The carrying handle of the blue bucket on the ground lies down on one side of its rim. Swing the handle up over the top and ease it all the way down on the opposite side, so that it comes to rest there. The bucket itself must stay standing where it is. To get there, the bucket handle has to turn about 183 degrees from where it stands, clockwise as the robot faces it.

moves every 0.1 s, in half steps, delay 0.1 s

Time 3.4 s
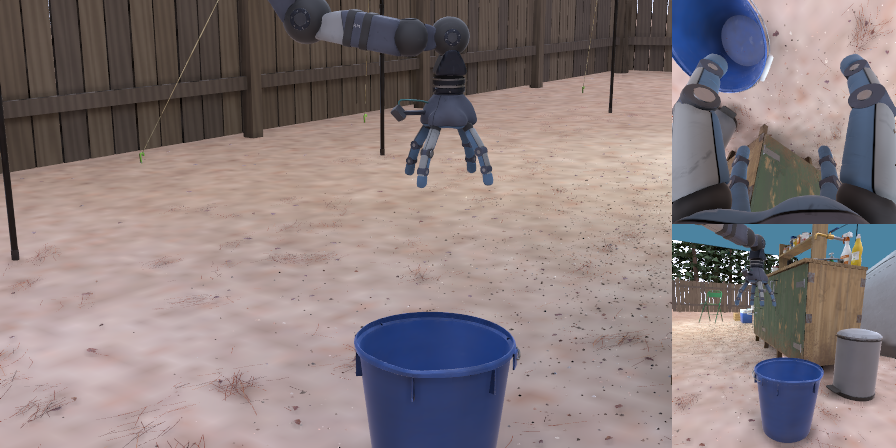C514 R552582668500600500564500577150t500414647i586500647m500586647r414500647e488510681

hold
Ri503500499r497500499
Ri511500495r489500495
Ri517500491r483500491
Ri519500489r481500489
Ri517500489r483500489
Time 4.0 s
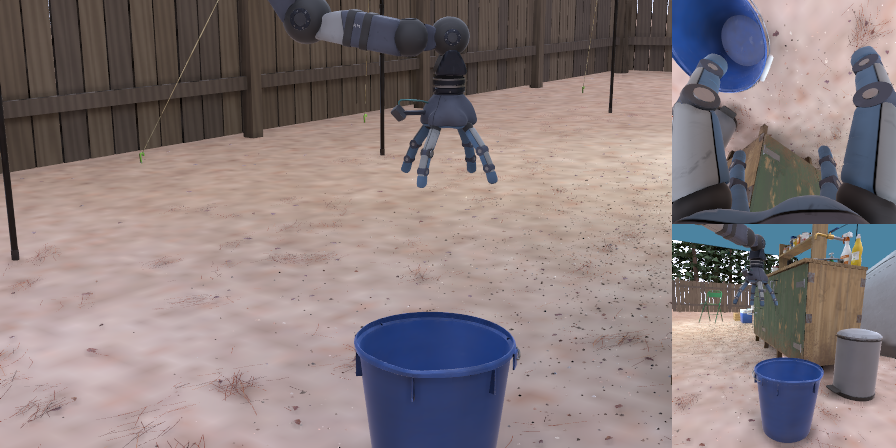C514 R552582668500600500564500577150t500414647i597500641m500586647r403500641e488510681

Ri512500491r488500491
Ri509500493r491500493
hold
hold
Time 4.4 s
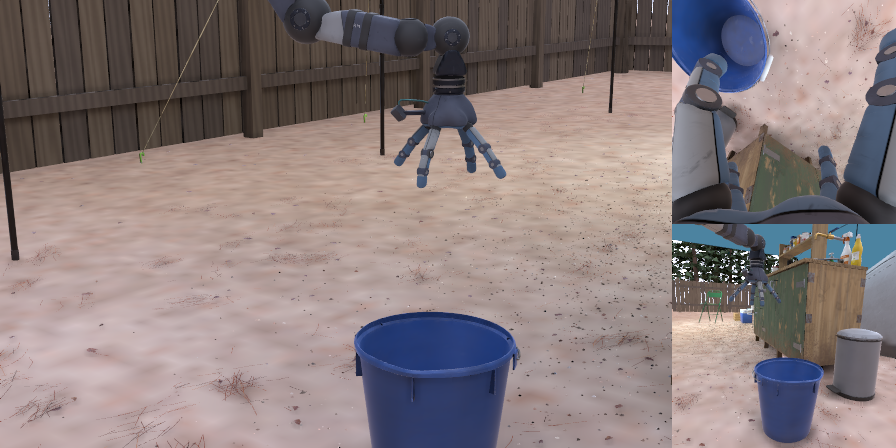C514 R552582668500600500564500577150t500414647i613500630m500586647r387500630e488510681

R496514501501508496500t500504500m500496500
R490536501501522487500t500507500m500493500
R480552497500532483500t500510500m500490500
R473558490500538480500t500510500m500490500
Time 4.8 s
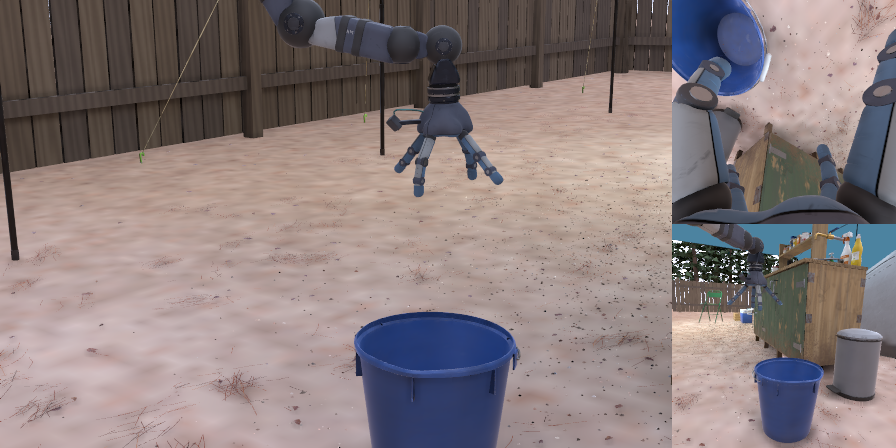C514 R551587668506600500572495570145t500419647i615500629m500580647r385500629e484512682

R472554483497538480500t500509500m500490500
R470544479494532483500t500507500m500489500
R479528484496522487500t500505500m500489500
Rt500505500m500489500
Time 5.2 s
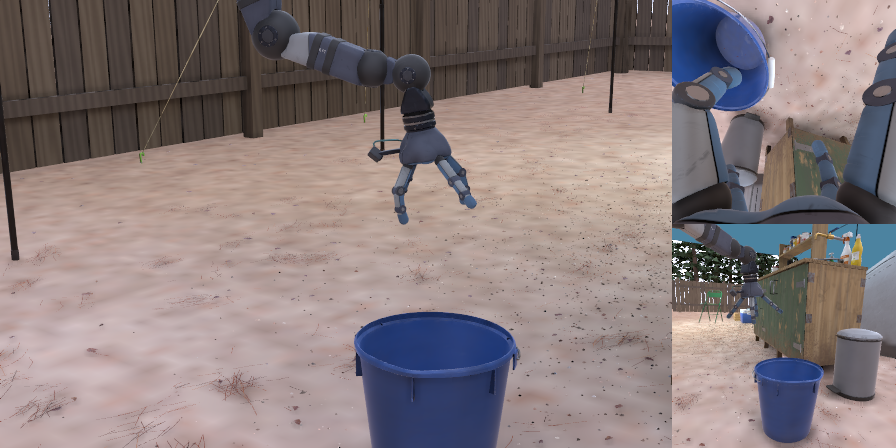C514 R545598665519598495586486549121t500431647i615500629m500567647r385500629e472517685

R501500499499502499500t500506500m500489500
R501500501t500507500m500489500
Rt500508500m500489500
Rt500508500m500489500
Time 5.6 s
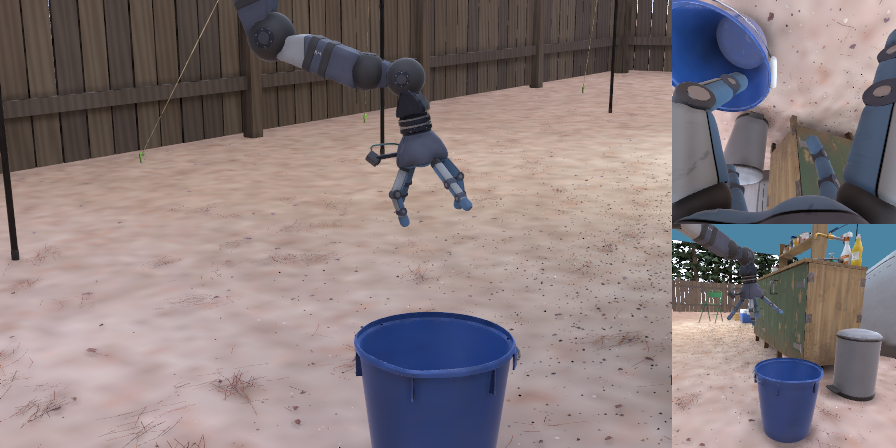C514 R544598664520598494587485547098t500439647i615500629m500553647r385500629e470518686

Rt500508500m500488497
Rt500508500m500488493
Rt500507500m500488489 B506496504
Rt500508499m500495494 B519489513
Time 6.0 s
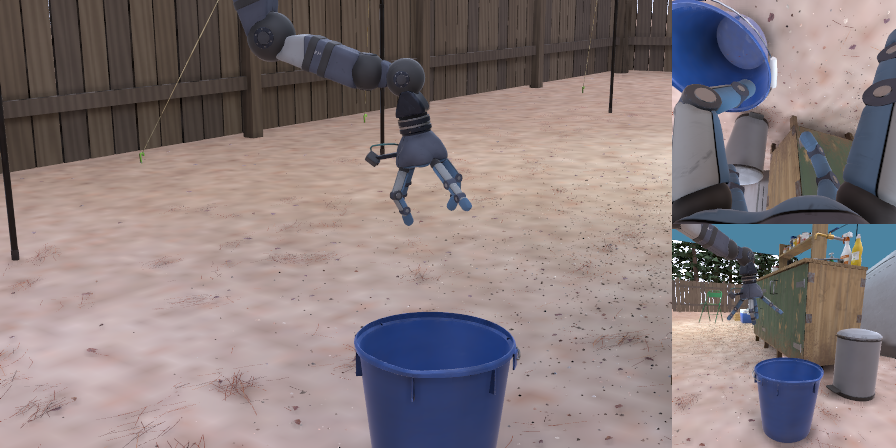C514 R544598664520598494587485547076t500448647i615500629m500540643r385500629e470518686

Rt500510496m500496494 B532482521
Rt500511493 B538478526
Rt500510491 B536479525
Rt500505494 B526485518
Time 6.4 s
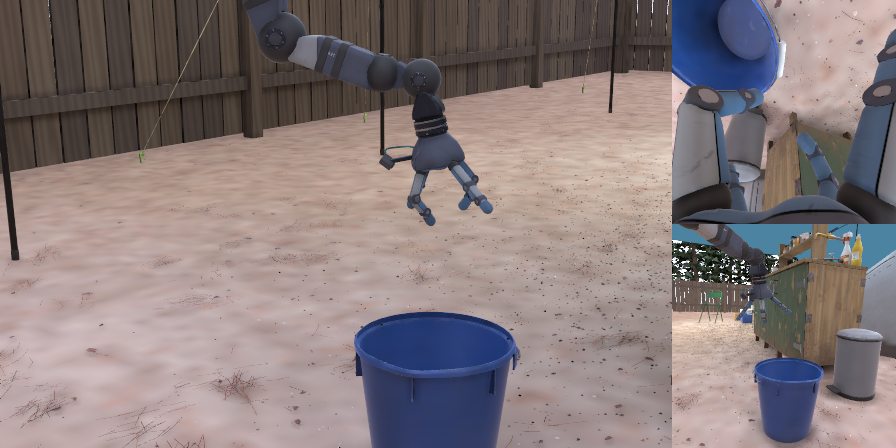C514 R552598655521598495583485553058t500460642i615500629m500534635r385500629e476518675

Rt500504495 B510493508
Rt500502500m500497499
Rt500499502m500501500
Rt500501498m500501500
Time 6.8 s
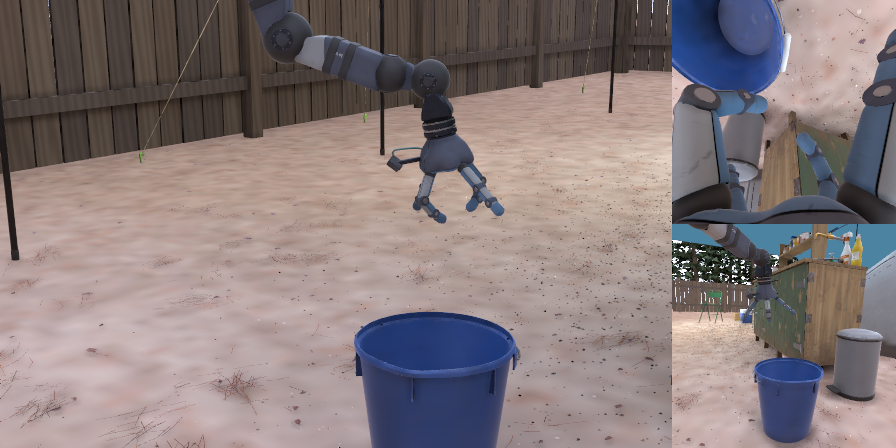C514 R554599654520598496582485555052t500465637i615500629m500533634r385500629e479518668

Rt500501498
Rt500502497
hold
hold
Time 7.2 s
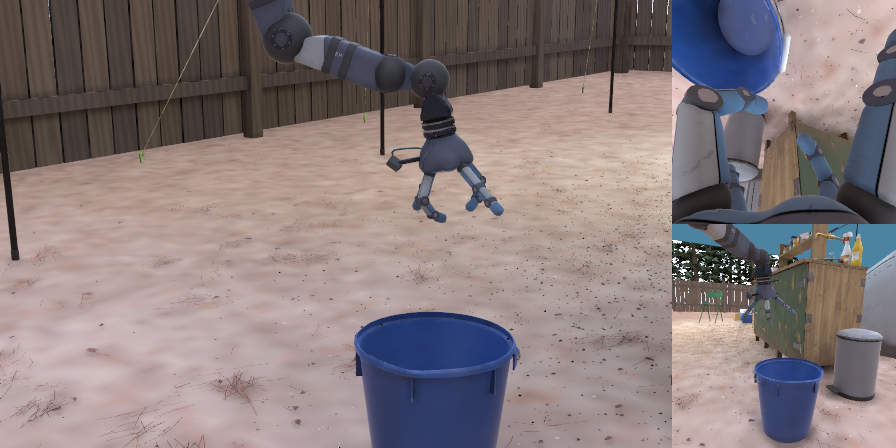C514 R554598653520598496582485555052t500466635i615500629m500534634r385500629e479518668

hold
hold
hold
R500506500
R500516500e500516500
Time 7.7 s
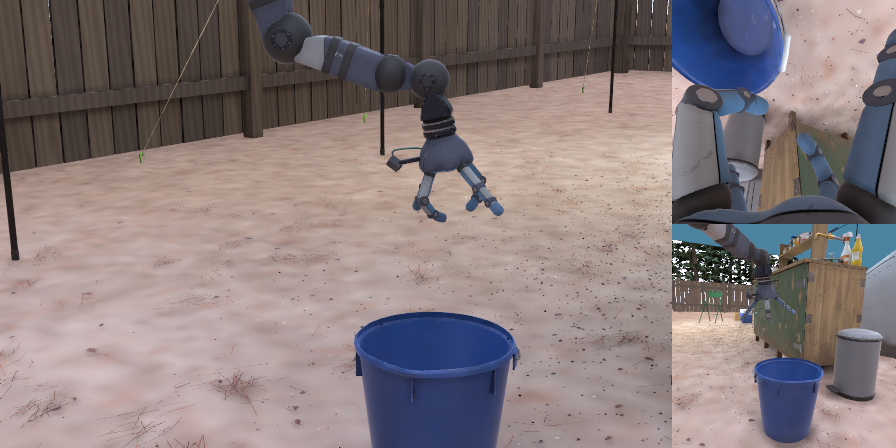C514 R554599653520598496582485555052t500467635i615500629m500534635r385500629e479518668

R500528500e499534501
R500540500e500542500
R500548500e503540500
R501550499e503538500
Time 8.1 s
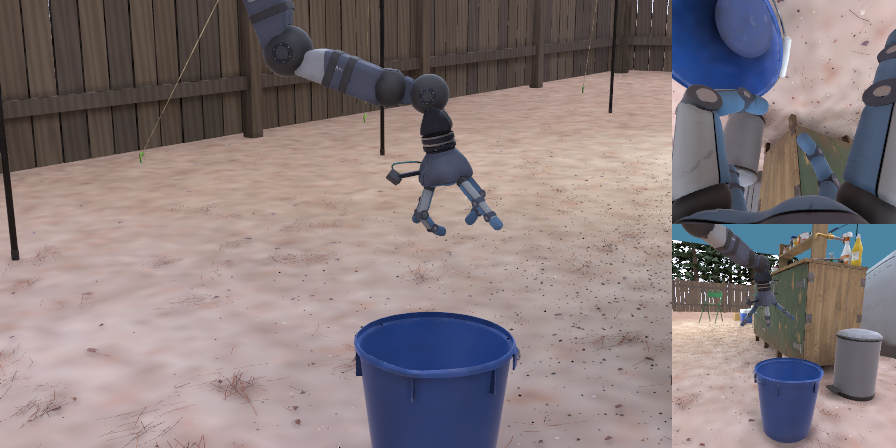C514 R554606653520598496582485555052t500466635i615500629m500534635r385500629e479524668

R500544500e501540499
R500538500e500540500
R500538500e500540500
R500540500e500540500
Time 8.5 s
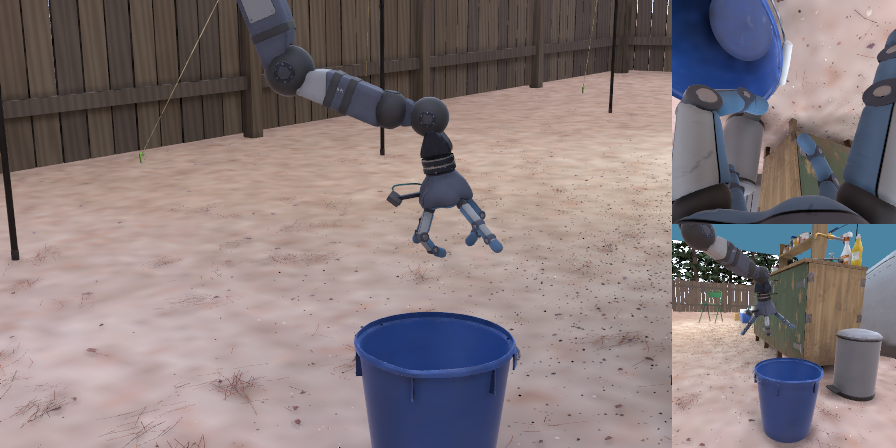C514 R554616653520598496582485555052t500466635i615500629m500534635r385500629e479533668

R500542500e500540500
R500540500e500540500
R500538500e499540501
R500536500e499540501
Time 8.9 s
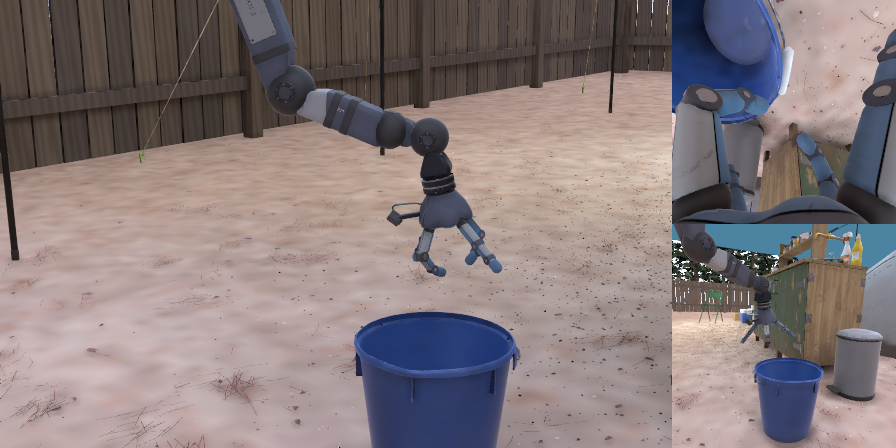C514 R555625653521598496582485555052t500466635i615500629m500534634r385500629e479542668

R499538501e499540501
R500540500e500540500
R500540500e500540500
R500536500e497540500
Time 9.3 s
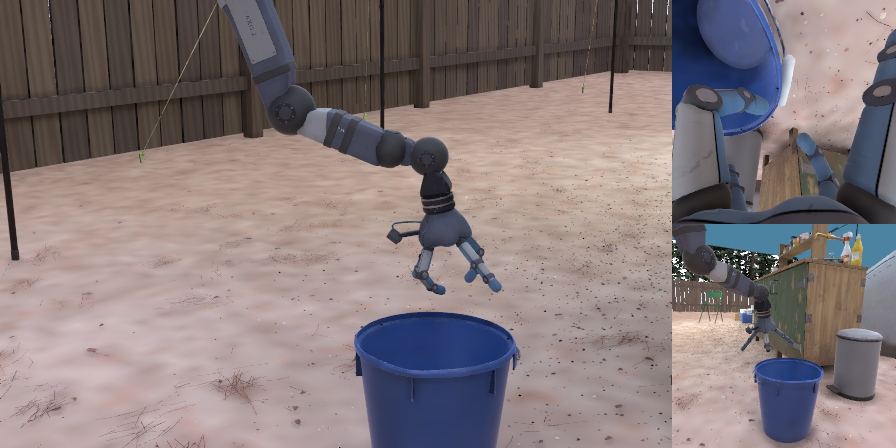C514 R554634653520598496582485555052t500466635i615500629m500534635r385500629e479551668

R500528500e496542501
R500516500e496528501
R500504500
hold
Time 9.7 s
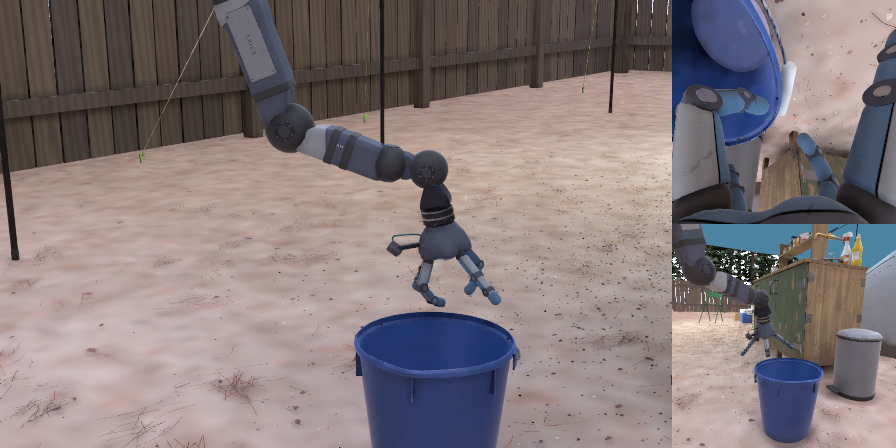C514 R554639653521598496582485555052t500466635i615500629m500534635r385500629e479559668

hold
hold
R500526500
R500552497500502497500
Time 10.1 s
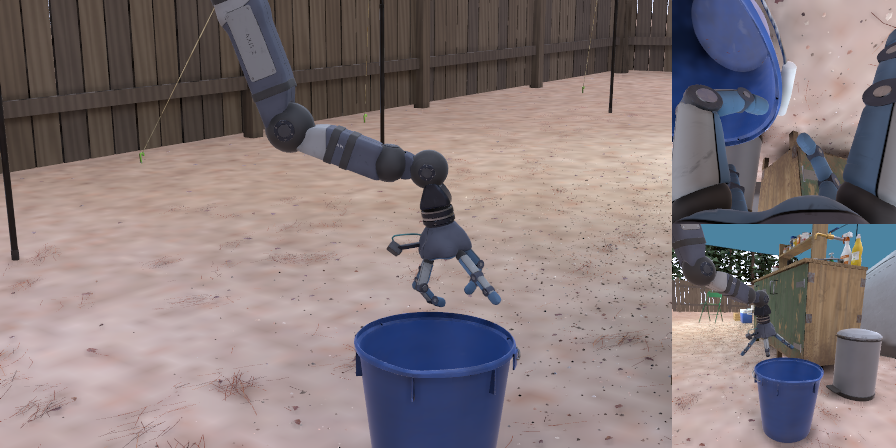C514 R554639653521598496582485555052t500467635i615500629m500534635r385500629e479559668

R500564497
R499566499
R499560493
R496548484499500499500
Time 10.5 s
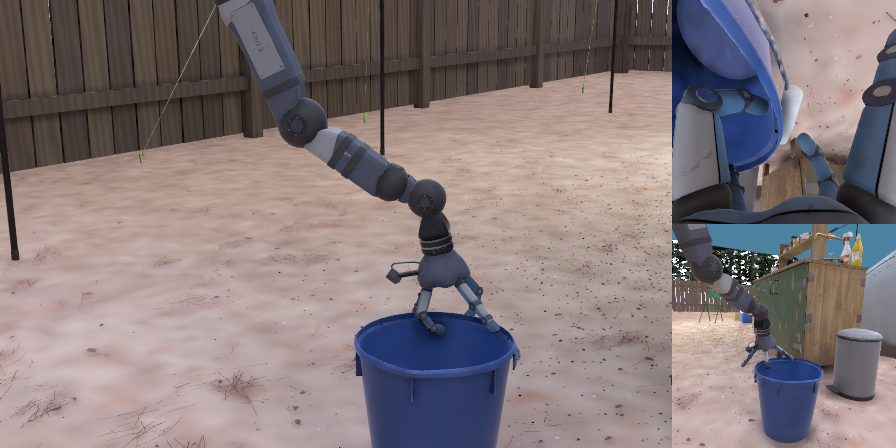C514 R554654653522598496582484554052t500466635i615500629m500534635r385500629e485557667

R490532479
R489518480499500501500
R494508489
hold
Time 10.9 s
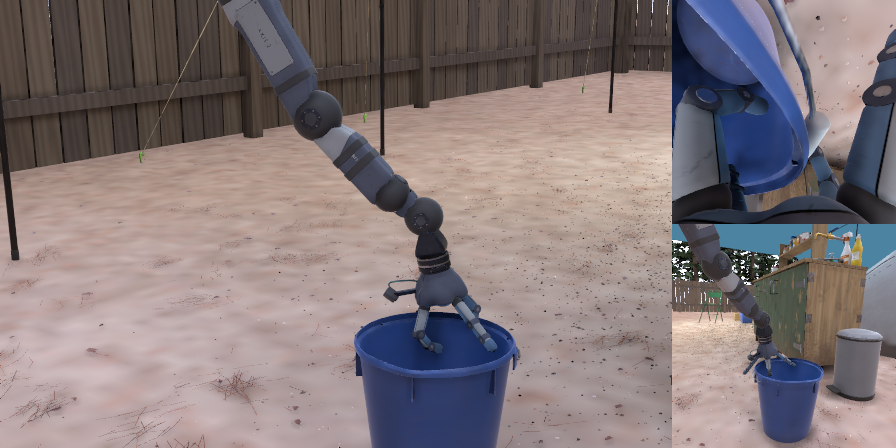C514 R553660649522598495582485554052t500466635i615500629m500534635r385500629e492553664

R500500500
hold
hold
hold
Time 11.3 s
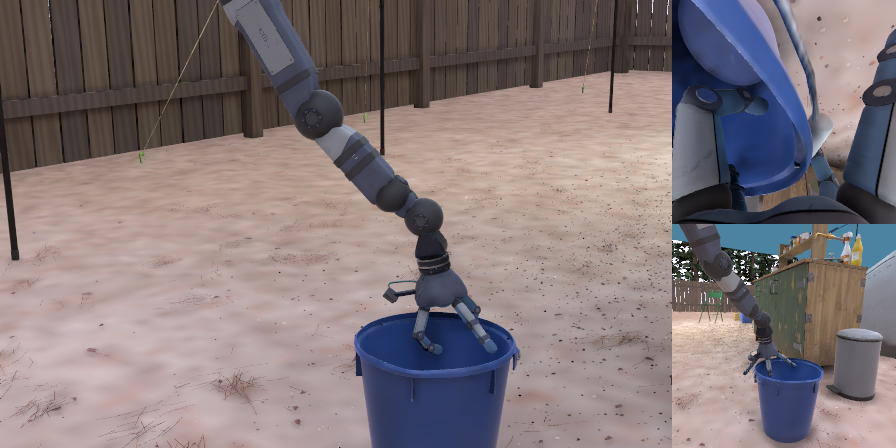C514 R553660648521598495582485554052t500466635i615500629m500534635r385500629e492553664

R500492500499500499500
R500482500
R497474500500500497500
R500462497m500499500
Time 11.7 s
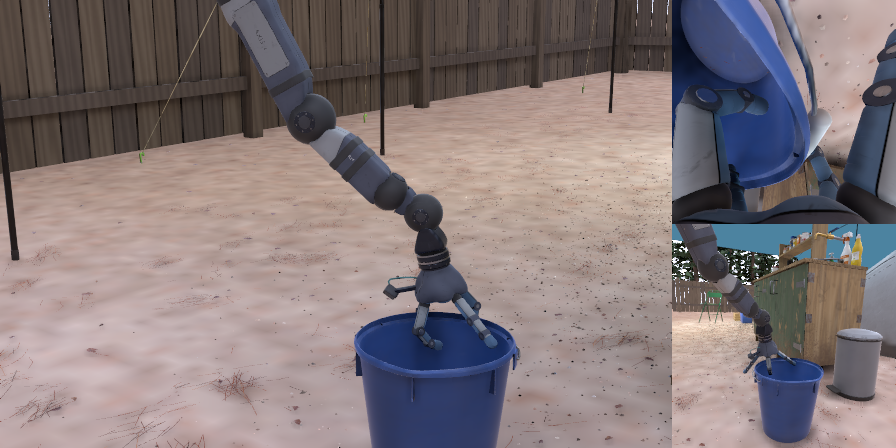C514 R553656648523597494582484555052t500466635i615500629m500535635r385500629e486556665

R499448496499500496500
R497438494497502494500
R491428486497506492500
R489422475499510490500m499498500
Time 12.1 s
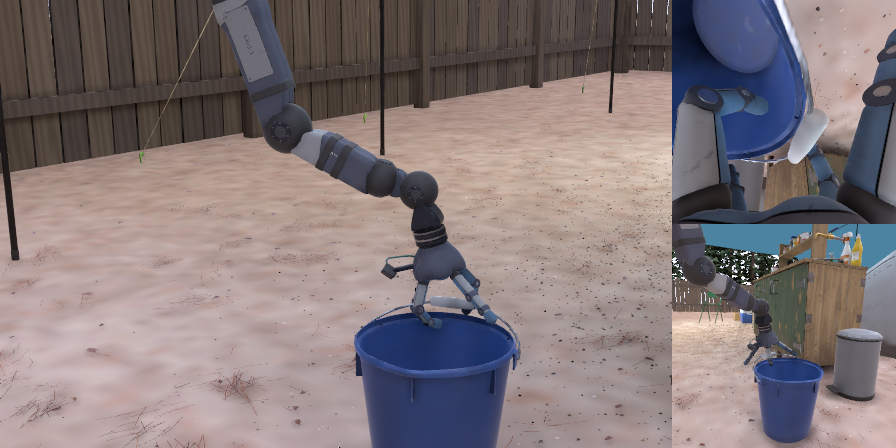C514 R552643647527596492583481553052t500466635i615500629m500535635r385500629e474560668

R486424463500518492500
R484432456501526490500
R482440448501532490500
R477448441501532490500
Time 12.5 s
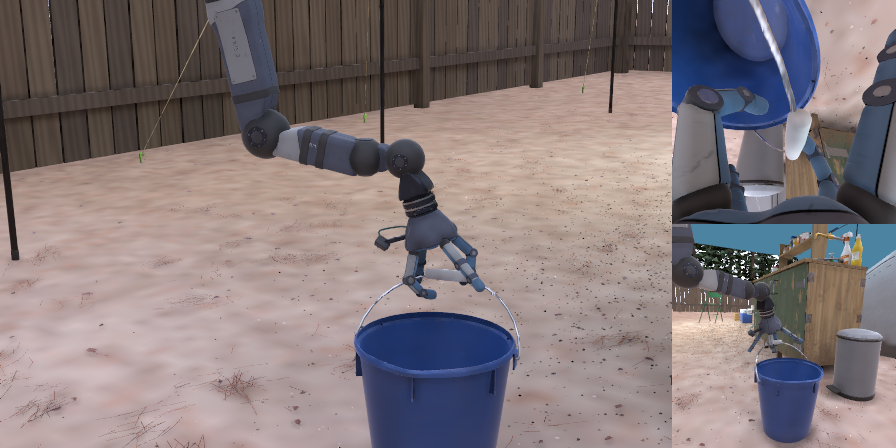C514 R549628639532594488588475540051t500466635i615500629m500533635r385500629e467562669

R474452435497524492500
R473454428493514493500
R470464422490506496500
R467478419489504500500m500501500
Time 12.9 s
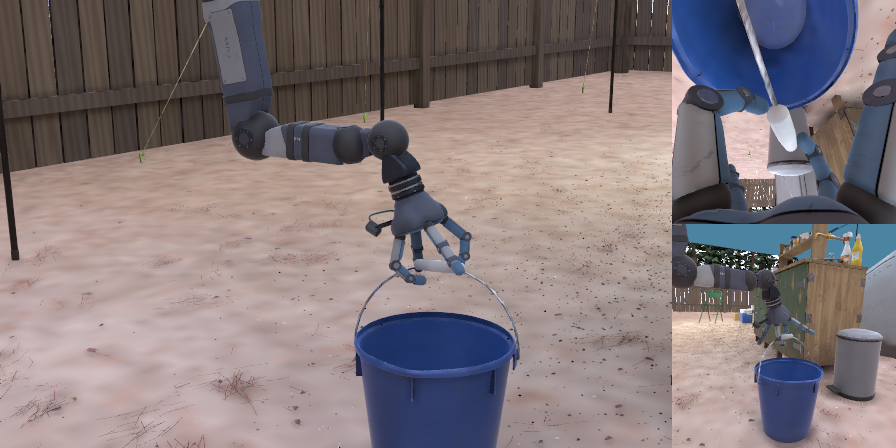C514 R543618624535592481592470527051t500466635i615500629m500533635r385500629e463562668

R467502419492500506500
R467526422493496513500
R467542428494488517500
R467554436494480517500
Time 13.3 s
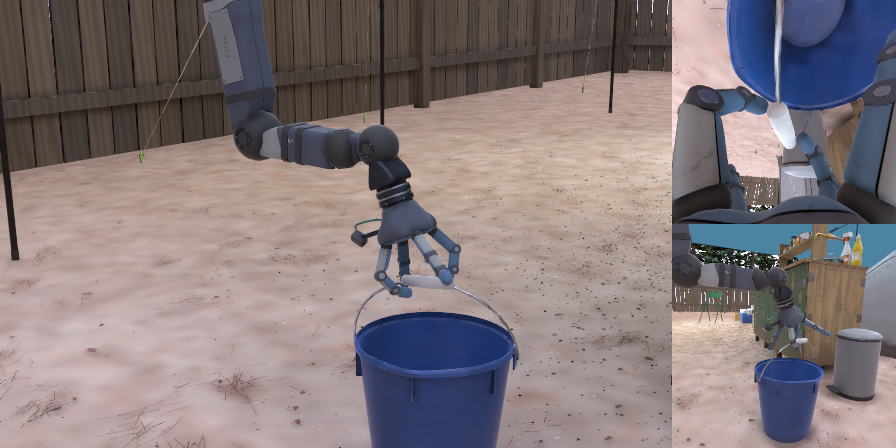C514 R536620606530592476593478530052t500466635i615500629m500534635r385500629e465562664

R470564445494476517500
R474572452496478516500
R482574462496486510500
R486572472497494506500
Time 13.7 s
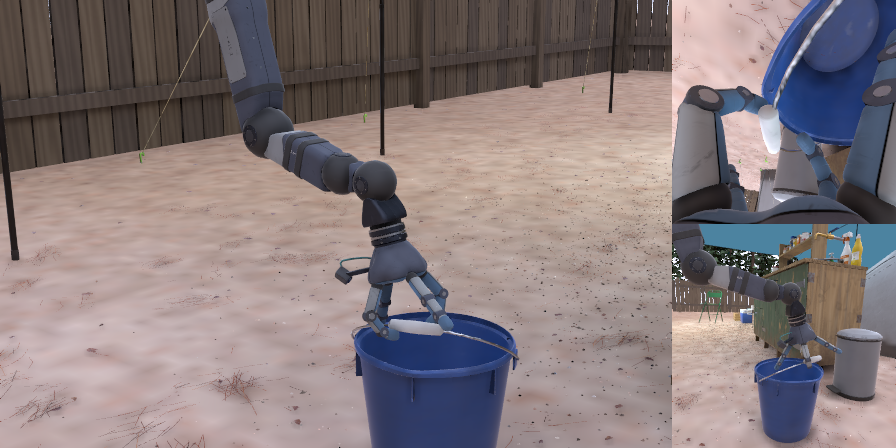C514 R530635594523595477588490546052t500466635i615500629m500534635r385500629e470560656

R490566484499498504500
R496560493499500501500
R499550499496500499500
R499542501
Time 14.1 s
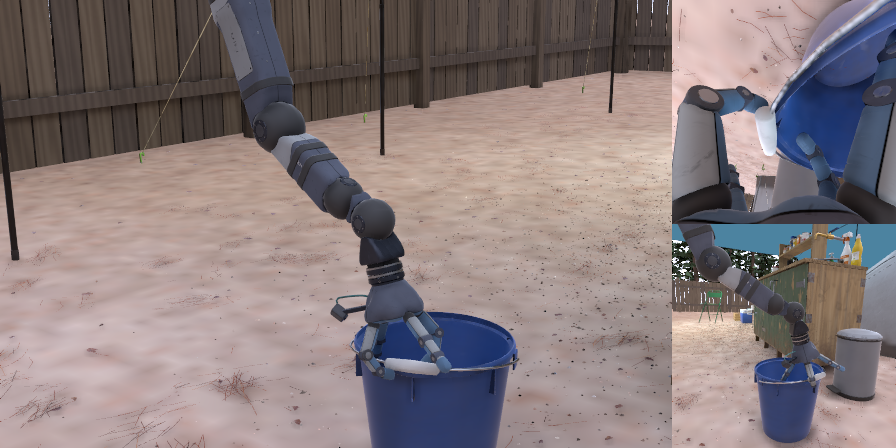C514 R528649591521595476587492548052t500466635i615500629m500534635r385500629e475556649

R500534503499500499500
R503526500
R501520499499502499500
R500514500
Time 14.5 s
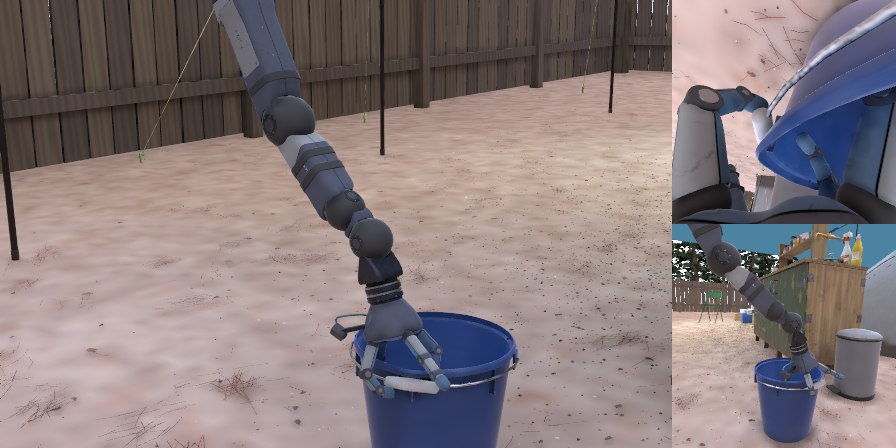C514 R528657591523594475587492548052t500466635i615500629m500534635r385500629e480553644

R499506501499500499500
hold
hold
hold
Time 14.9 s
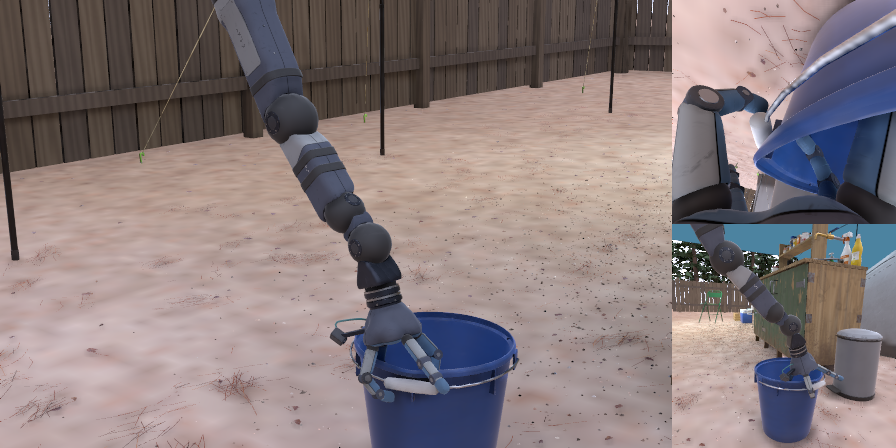C514 R528658591523594474587492548052t500466635i615500629m500534635r385500629e481552643

R501498499t500498502m500502502
R499496499t500495506m500505506
R497492497t500492510m500508510
R499488496t500490509m500510509
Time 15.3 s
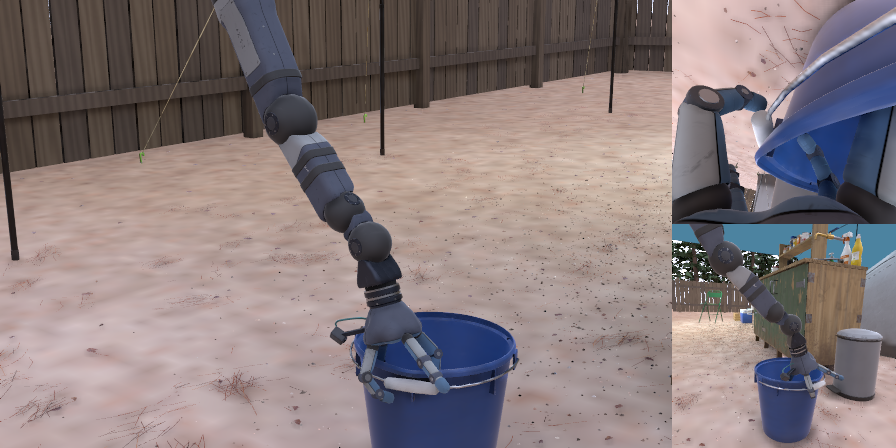C514 R527657591523594474587492548059t500463639i615500629m500538639r385500629e480553643

R500478494t500489506m500511506
R499466496t500489502m500511502
R499448499t500489501m500511501
R499434501t500489500m500512500
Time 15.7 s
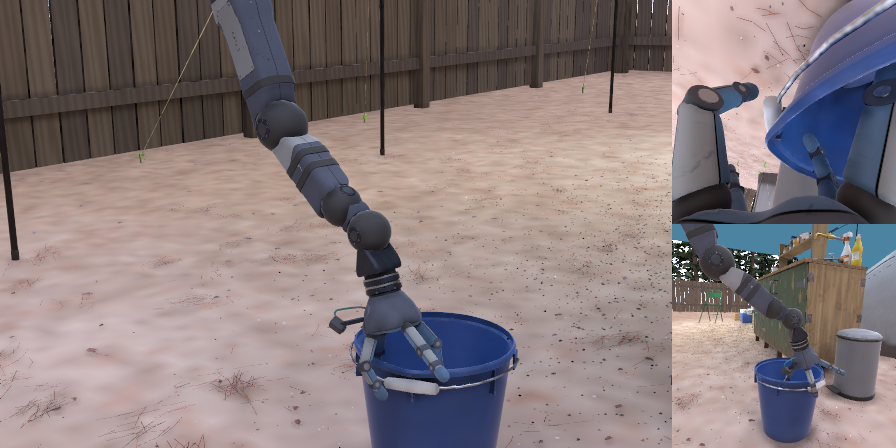C514 R527651590523594474587492548085t500449647i615500629m500550647r385500629e476555647

R503422506t500489500m500512500
R506416508t500488500m500512500
R509422514t500488500m500512500
R509432517501500499500t500488500m500512500
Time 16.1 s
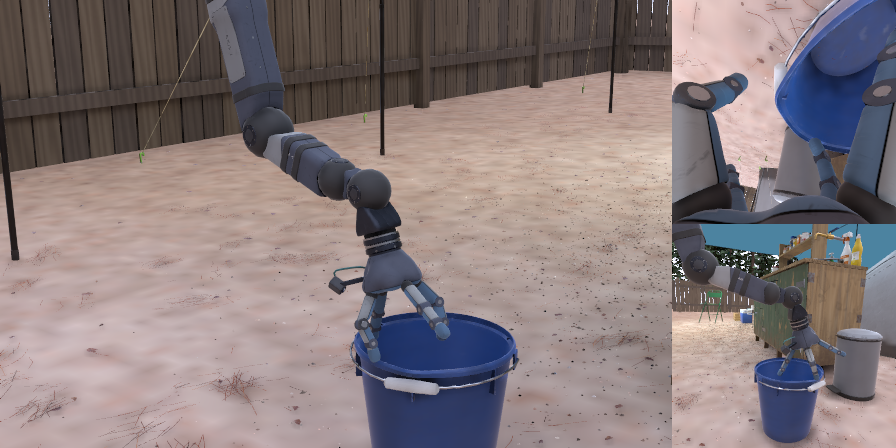C514 R528633591523594474587491548113t500435647i615500629m500564647r385500629e470559655

R507450518t500489500m500512500
R506468514t500489500m500512500
R504486507t500488500m500511500
Rt500492500m500509500
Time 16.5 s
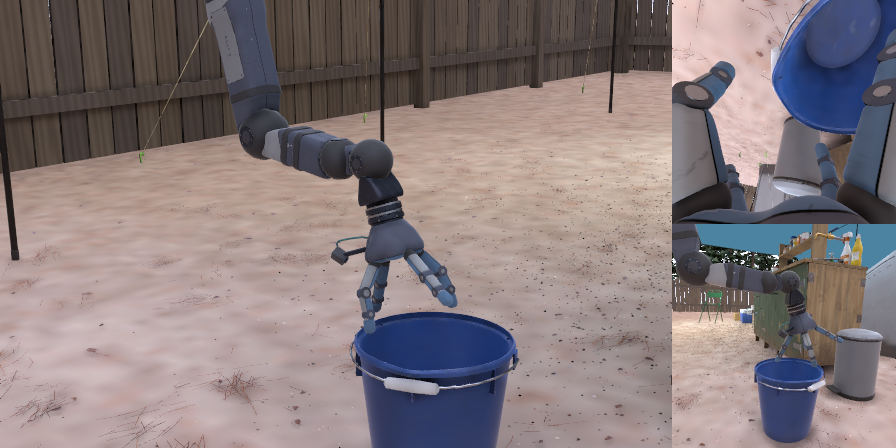C514 R529623595524594475587491548143t500421647i615500629m500579647r385500629e468560658

Rt500495500
hold
R500500500
hold
